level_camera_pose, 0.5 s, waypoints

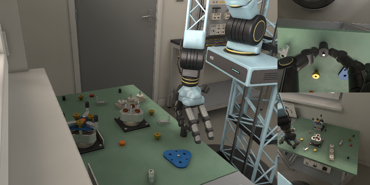R 197 511 868, 0 100 0, 44 0 -90, 22, tips 0 -24 175, 30 116 164, 0 21 177, -30 117 163. Base. Camera 562, 1 40 92, 100 -2 0
R549628467500600500544500410022t500500500i500500500m500500500r500500500 B500500500

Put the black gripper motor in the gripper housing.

R548625467500600500544500410007t500517494i500485510m500476490r500485510
